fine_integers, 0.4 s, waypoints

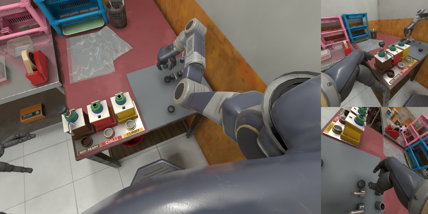R 574 -242 126, 0 1 -100, 33 94 1, 20, tips 15 22 124, 15 71 125, 6 43 74, -10 40 66, -21 39 60. L 349 374 192, 4 -61 -79, -92 28 -26, 96, tips 15 12 123, 21 -106 124, 4 -106 125, -13 -107 122, -28 -104 102. Base. Head -22 64. Camera 91 -22 763, 40 -16 -90, -37 -93 0
57383,-24201,12566,-5296,-30918,-114,1971,1452,2235,12415,1526,7083,12531,617,4329,7404,-1002,4028,6628,-2146,3898,5950,34949,37378,19161,15106,-22343,7925,9600,1506,1201,12308,2109,-10567,12423,399,-10620,12530,-1253,-10690,12154,-2813,-10437,10222,0,0,0,-3771,11182

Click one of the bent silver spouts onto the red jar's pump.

58614,-28902,9374,-6546,-30671,9,1998,1450,2216,12416,1498,7123,12502,607,4351,7351,-1004,4030,6643,-2131,3901,5973,34947,37343,19173,15105,-22347,7919,9600,1506,1202,12308,2109,-10567,12423,399,-10620,12530,-1253,-10690,12154,-2813,-10437,10222,-1,2,0,-3768,11180
